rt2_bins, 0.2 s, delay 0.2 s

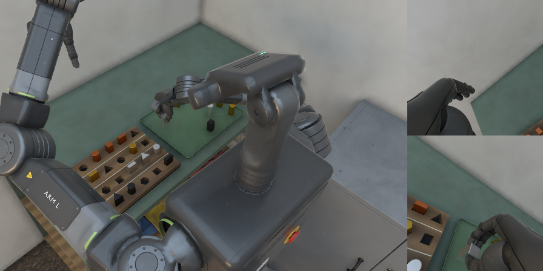R 484 -200 121, 0 0 -100, 99 -11 0, 15, tips 15 33 124, 24 63 125, 6 63 125, -10 43 56, -22 42 51. L 565 50 454, 0 0 -100, -100 0 0, 96, tips 15 12 123, 21 -106 124, 4 -106 125, -13 -107 122, -28 -104 102. Base. Camera -172 323 992, 44 -49 -75, -69 -72 7

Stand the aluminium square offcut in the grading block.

0 120 164 128 128 128 136 254 128 128 128 128 128 128 128 128 128 128 128 128 128 128 128 128 128 128 128 128 128 0 128 128 128 128 128 128 128 128 128 128 128 128 128 128 128 128 128 128
